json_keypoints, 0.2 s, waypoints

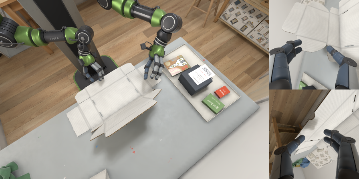R 365 -23 825, 69 -11 -71, 57 69 45, 51, tips 0 -34 145, 12 34 147, -12 34 146. L 584 186 947, 58 -75 -32, -57 -10 -81, 67, tips 0 43 145, 12 -41 146, -12 -41 146. Base. Camera 799 -14 1497, -34 17 -92, 58 81 -6
{"right": {"points": [282.0, -9.3, 910.2, 345.2, -46.9, 809.0, 385.5, 1.4, 840.8], "thumb": [0.0, -33.7, 145.1], "index": [11.5, 33.9, 146.6], "middle": [-11.5, 33.9, 146.4]}, "left": {"points": [514.3, 275.4, 985.1, 559.3, 181.4, 911.4, 609.2, 190.2, 982.3], "thumb": [0.0, 43.1, 145.5], "index": [11.5, -41.1, 146.4], "middle": [-11.5, -41.2, 146.4]}, "base": [0.0, 0.0, 0.000]}

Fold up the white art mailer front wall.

{"right": {"points": [274.6, -26.4, 907.8, 329.4, -45.8, 799.9, 365.8, -22.1, 825.9], "thumb": [0.0, -25.7, 143.6], "index": [11.5, 25.8, 145.6], "middle": [-11.5, 25.9, 145.4]}, "left": {"points": [479.5, 226.9, 976.1, 533.4, 145.0, 893.2, 595.5, 177.7, 951.4], "thumb": [0.0, 44.1, 145.3], "index": [11.5, -43.0, 146.4], "middle": [-11.5, -43.0, 146.4]}, "base": [0.0, -0.1, 0.000]}
